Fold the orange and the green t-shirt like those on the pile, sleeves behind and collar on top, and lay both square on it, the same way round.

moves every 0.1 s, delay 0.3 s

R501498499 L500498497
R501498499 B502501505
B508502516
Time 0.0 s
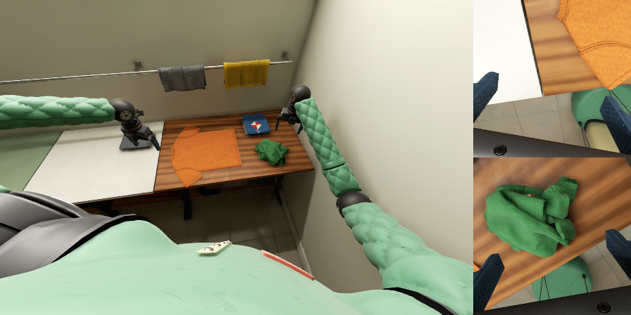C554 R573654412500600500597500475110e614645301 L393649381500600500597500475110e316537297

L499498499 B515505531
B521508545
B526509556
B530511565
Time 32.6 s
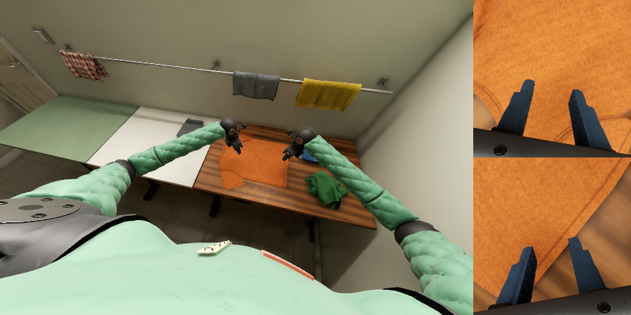C554 R575684387489598516582500558036e648638271 L504681401520597511545501410038e382637335

R512499496 L512499496 B500513500
R513498496 L513499496 B500514500
R514498496 L514498495 B500515501
R514498496 L514498495 B500515501
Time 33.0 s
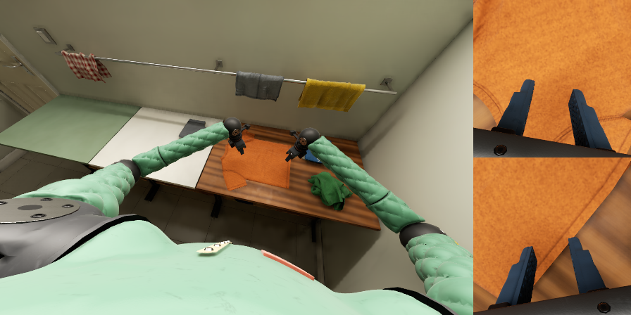C554 R579684386489598516582500558036e650637269 L509681400520597511545501410038e386638336

R515499495 L514499496 B500516500
R515499495 L515499496 B500516500
R515498495 L516498495 B500516500
R516498495 L515498495 B500517500
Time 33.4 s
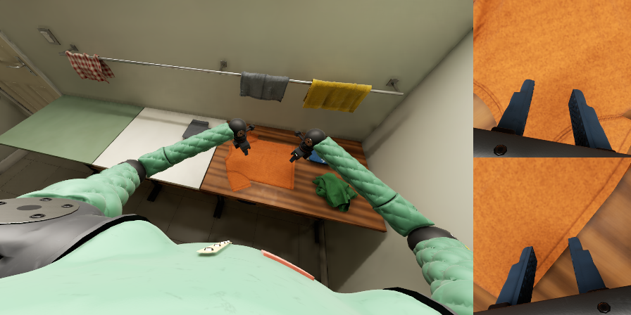C554 R585684385489598516582500558036e653635266 L515681398520597511545501410038e391640337

R516498495 L515499495 B500517500
R514498496 L515499495 B500516500
R515499496 L515499495 B500516500
R514499495 L514499496 B500515500
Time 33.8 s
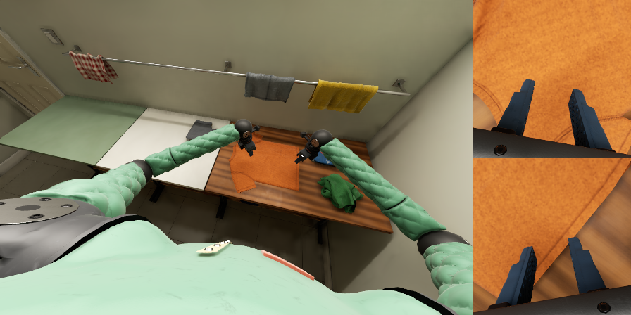C554 R592684383489598516582500558036e657633262 L522681396520597511545501411038e396642339

R513499495 L513498496 B500515500
R513498496 L512498496 B500515500
R511498496 L511498496 B500513500
R510498497 L511499496 B500512501
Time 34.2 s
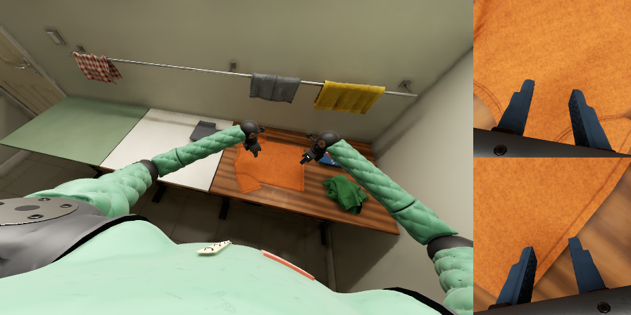C554 R599684381488598516582500558036e660631258 L528681394520597511544501410038e402643340

R509498497 L510499497 B500511501
R508498497 L508498498 B500509500
R507498497 L507498497 B500508500
R506499498 L505499497 B500507500
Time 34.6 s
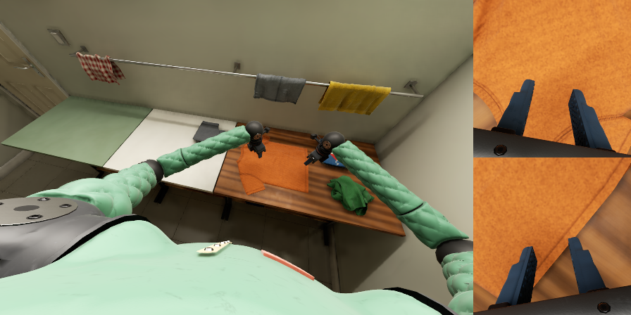C554 R605684380489598516582500558036e663629255 L534681393520597511545501410038e407645340

R504499498 L503499498 B500505500
R502498498 L502499499 B500503500
B500502500
hold
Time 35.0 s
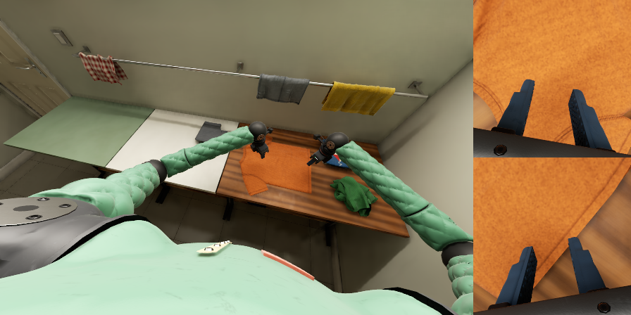C554 R608684379488598516582500558036e664628254 L537681392520597511544501410038e410645341

L499498499
hold
hold
R498499497500499500500 L498500496500501500500
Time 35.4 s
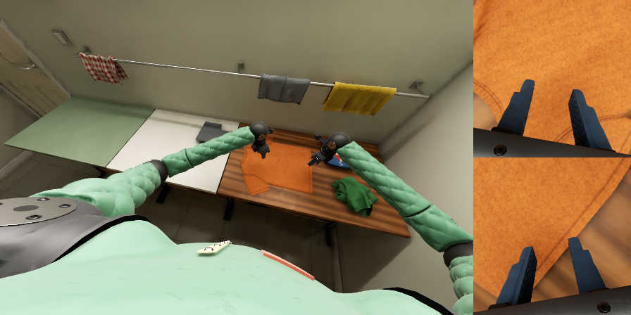C554 R609684379489598516582500558036e664627253 L538681392520597511545501410038e410645341

R498500494500497499500 L498501492500503501500
R498502490499494498500 L497503486500506502500
R497504486499492498497 L497505482500508502500
R496506483498490498500 L496508476499510503500
R496507480498489497500 L495509471499512504497
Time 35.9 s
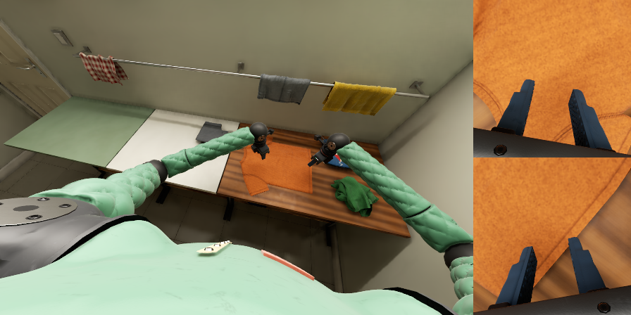C554 R608684378489598516581500559036e664627253 L538682390519598510543501410038e410645341

R496508478498487497500 L495510469500513504500
R495509475498486497500 L495511466499514504500
R495509474498485496500 L495512465499515505500
R495510475497485496497 L494512464499515505500
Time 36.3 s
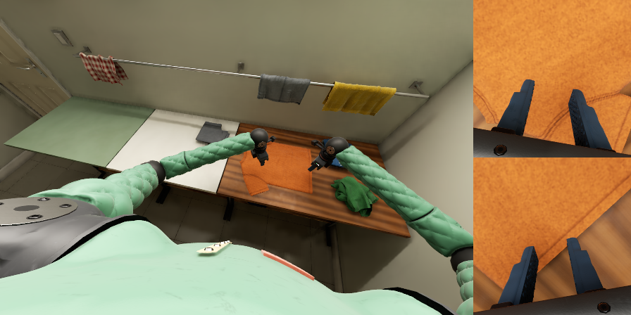C554 R607687371490599512571499570033e666626250 L536685381516599507529502404035e408646340

R495510475497485496500 L494512464499515505500
R495509476498485496500 L495512466499515505497
R496508477498486497500 L495511467499514504500
R496507479498488497500 L495510470499512504500
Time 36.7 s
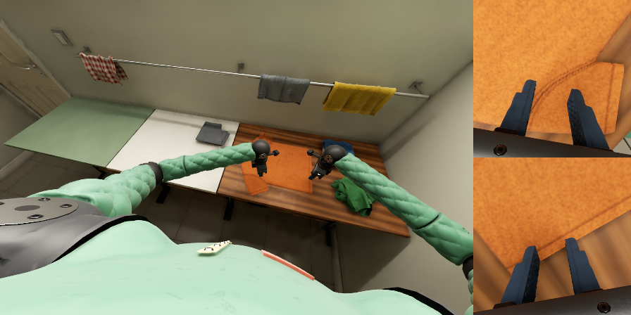C554 R605692360493600506554498584030e669624246 L534691366510599503507503400035e406646339

R496507481498489497500 L496508474499511504500
R496505485498491498500 L497506478499509503500
R497503489499494499500 L497504485500506502500
R498502492499496499500 L497503490500504501500
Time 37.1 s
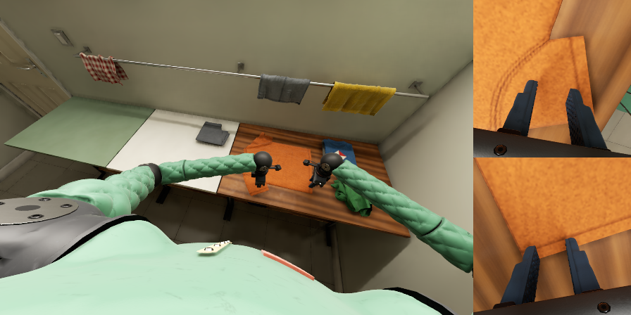C554 R604697351498600502535499594030e671622243 L532696352504600501486501401032e405647338

hold
L499499498
hold
hold
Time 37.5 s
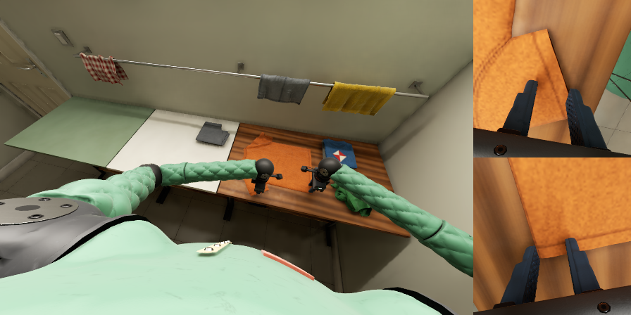C554 R603699346500600500525500597030e671621242 L531699346500600500476500403032e405647338

hold
Re493511498
Re487520493
Re484524491
Re483524491
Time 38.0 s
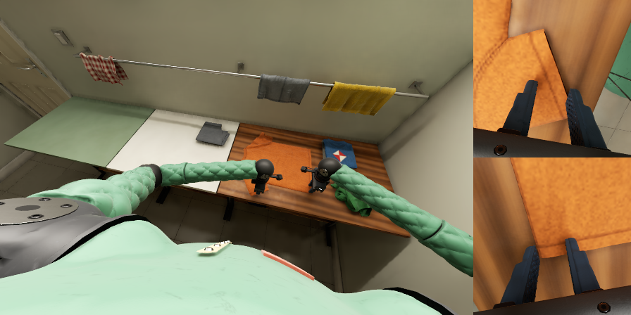C554 R603699346500600500525500597030e671621242 L531699345500600500475500403032e405647337

Re482525491
Re480526492
Re479526492
Re478525492
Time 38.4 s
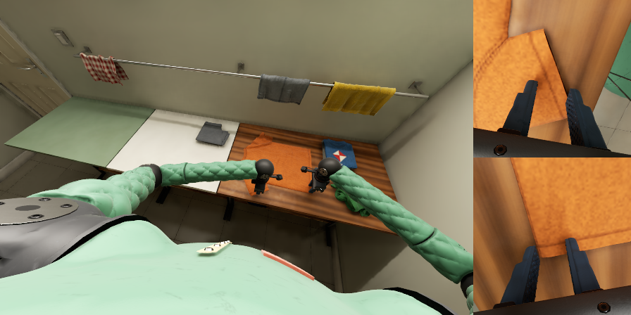C554 R603699346500600500525500597030e666630237 L531699345500600500475500403032e406647337

Re483519495
hold
hold
hold
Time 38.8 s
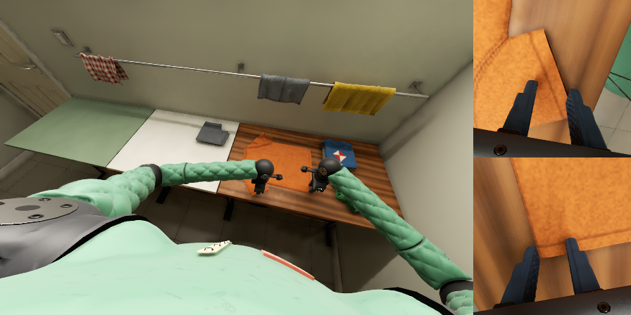C554 R603699346499600500525500597030e658640232 L532699345500600500475500403032e406647338

R499500499 L499501500
R499502499 L499502499
R499504499 L499504499
R498505500 L499506499
R498506500 L499507499
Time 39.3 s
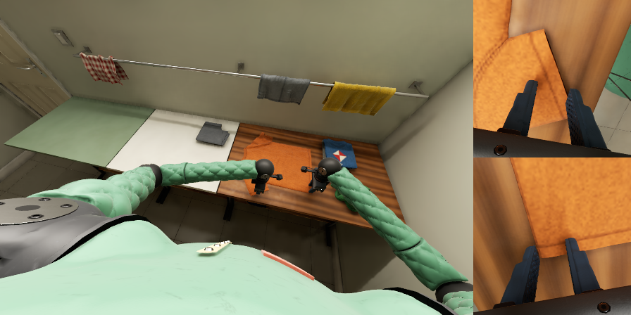C554 R603699346500600500525500597030e656642231 L532699345500600500475500403032e406647338

R499506499 L499507499
R500505499 L499505500
R499503499 L499503500
R499501499500500500497
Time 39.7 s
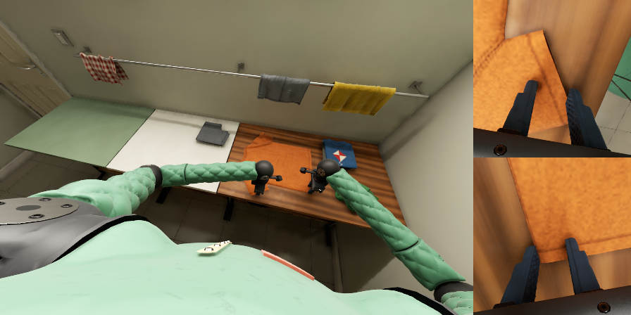C554 R603702346500600500525500597030e655643231 L532702345500600500475500403032e406648337

R499501499500500500493 L499501500500500500493
R500501500 L499502501
R500501501500500500490 L499502502500500500490
R500501502 L499501503
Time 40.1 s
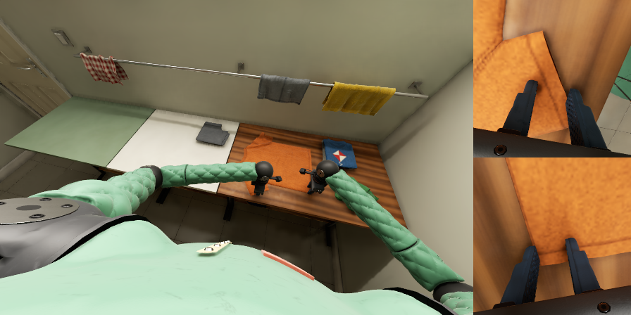C554 R603703346500600500525500597030e655643232 L532703346500600500475500403032e406648337

R500501502499500500494 L500501503500500500490
R500501502 L500502503500500500490
R500501502500500499496 L500501503500500500490
R500501502 L499501503500500500490
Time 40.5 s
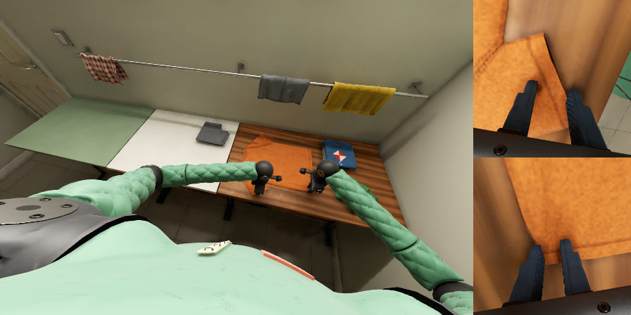C554 R603703347500600501525500597019e655643232 L532703347500600500475500403025e406648337

R500501502500500500497 L499502503501500500490
R500501502 L499501503501500500495
R500501501 L500501503
R500501501 L500502502500500500495
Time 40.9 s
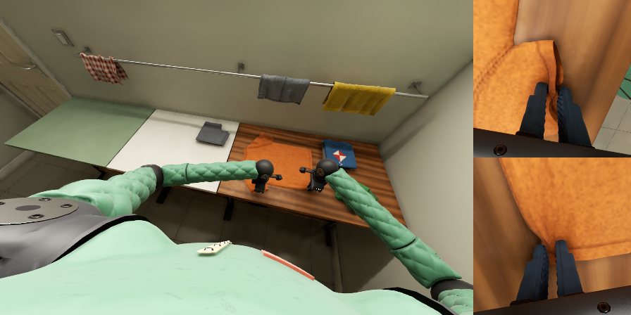C554 R604703348500600500525500597010e655643233 L532703348500600499475499403013e407648338

hold
hold
hold
hold
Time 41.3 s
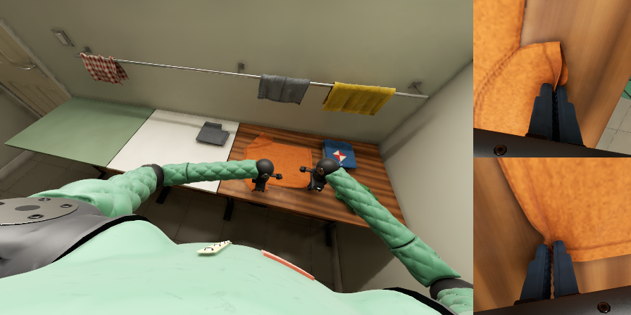C554 R604703349500600500525500597005e655643234 L533703349500600500476500403003e407648338

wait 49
R499499499 L499499499
R499498498 L498498498
R498496496 L498496496
R498494494 L498494494
R497495492 L497495492
R497497490 L496497490
